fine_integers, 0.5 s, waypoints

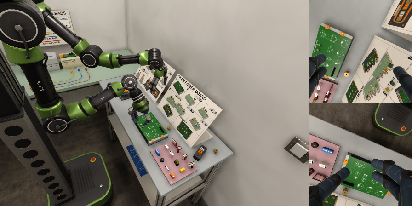R 433 -281 194, 0 0 -100, -48 88 0, 35, tips 0 -27 145, 12 26 147, -12 26 147. L 656 -92 238, -1 0 -100, 94 33 -1, 112, tips 0 65 145, 12 -64 147, -12 -64 146. Base. Camera 158 -830 847, 41 64 -64, 87 -49 7
43310,-28087,19371,7694,-30451,23,3537,0,-2676,14525,1151,2571,14681,-1152,2572,14682,65564,-9182,23841,-18129,-25547,153,11222,0,6506,14542,1152,-6431,14673,-1151,-6422,14630,0,0,0

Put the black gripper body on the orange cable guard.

43333,-28317,19297,7695,-30452,-2,3531,0,-2702,14531,1152,2560,14688,-1151,2561,14688,65583,-9425,23812,-18112,-25529,109,11211,0,6465,14511,1152,-6346,14717,-1152,-6431,14621,1578,-10860,11
